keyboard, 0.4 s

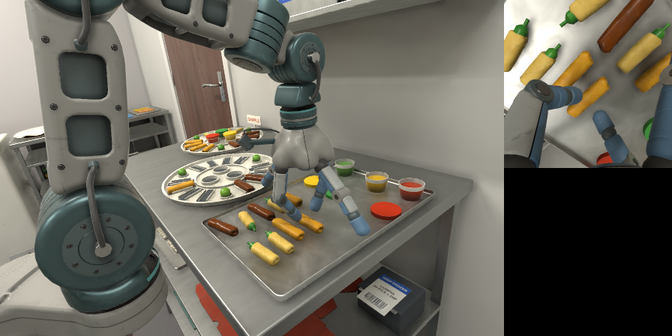R 63 278 467, 0 100 0, 84 0 55, 26, tips 0 -23 157, 124 0 138, 0 22 158, -124 0 138. Base. Camera 320, -5 37 93, 99 14 0

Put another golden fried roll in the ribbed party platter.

> d2 f12 w2 i1 j1
